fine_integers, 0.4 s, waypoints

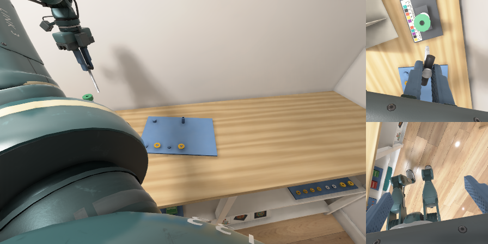R 372 -188 396, 0 0 -100, 0 -100 0, 110. L 222 729 327, 1 -1 -100, 90 44 0, 15. Base. Head 46 42. Camera 87 60 556, 52 54 -67, 72 -69 0
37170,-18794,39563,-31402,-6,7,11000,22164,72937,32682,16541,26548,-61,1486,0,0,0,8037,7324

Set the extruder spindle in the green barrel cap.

37180,-18785,39560,-31410,-9,9,11000,18099,76326,32407,11219,29255,-101,0,0,0,1,8026,7325
